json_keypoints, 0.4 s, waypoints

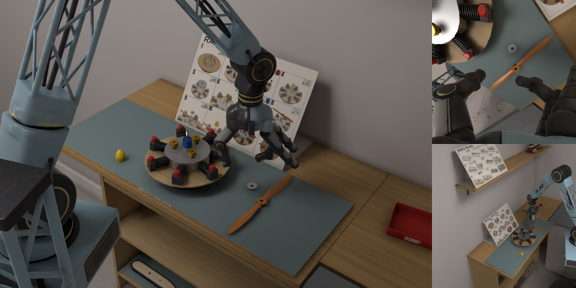R 497 -316 1036, -1 1 -100, 34 -94 -1, 59, tips 0 -50 175, 30 125 157, 0 32 161, -30 119 162. Base. Camera -526 -553 1844, 77 24 -59, 31 -95 1
{"arm": {"points": [497.8, -316.6, 1155.8, 483.6, -278.8, 1036.1, 510.5, -353.2, 1035.5], "thumb": [0.0, -50.4, 175.4], "index": [30.3, 124.9, 156.6], "middle": [0.0, 32.1, 160.8], "ring": [-30.3, 119.2, 161.7]}, "base": [0.0, 0.0, 0.000]}

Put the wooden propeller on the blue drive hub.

{"arm": {"points": [484.5, -361.6, 1106.9, 492.4, -332.6, 986.9, 476.1, -390.8, 986.9], "thumb": [0.0, -33.7, 159.9], "index": [30.3, 125.0, 156.5], "middle": [0.0, 30.2, 160.4], "ring": [-30.3, 124.0, 157.6]}}
